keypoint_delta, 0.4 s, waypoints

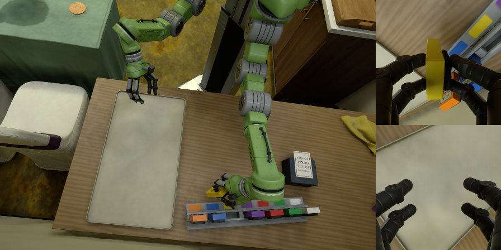R -96 807 450, 23 80 -55, -61 -32 -72, 62, tips 18 -39 146, 18 39 147, -18 39 147, -18 -39 146. L 212 816 73, -22 98 1, 60 14 -79, 23, tips 18 19 146, 18 -20 146, -18 -20 146, -18 19 146. Base. Camera 981, 9 92 37, 100 -10 0

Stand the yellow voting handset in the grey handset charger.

R500500500503501503497498496t500500500i500500500m500500500r500500500 L533502434526496481574514470t500479490i500531485m500531485r500471486 B500500500
